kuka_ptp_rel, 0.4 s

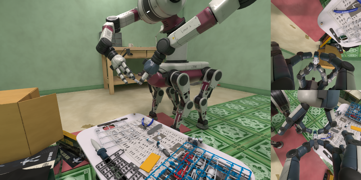R joints 105 -13 60 49 -40 -56 -16, 507 193 503, -53 42 -74, 59 81 3, 6, tips 0 -13 144, 23 77 145, 0 11 146, -23 78 145. L joints 43 67 116 119 -158 -25 -58, 470 217 468, 38 -47 -80, 64 75 -14, 18, tips 0 19 129, 23 -101 131, 0 -17 131, -23 -102 129. Torso joints 14. Camera 788 868 608, -39 -89 -24, -91 41 -3

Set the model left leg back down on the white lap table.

R: PTP_REL {A1 -0.02, A2 -0.02, A3 0.00, A4 -0.06, A5 0.01, A6 -0.03, A7 -0.02}
R: GRIP(0.0)
L: GRIP(0.0)
L: SET_thumb({thumb_x 0.0, thumb_y -3.9, thumb_z 0.0})
L: SET_middle({middle_x 0.0, middle_y 7.3, middle_z 0.1})
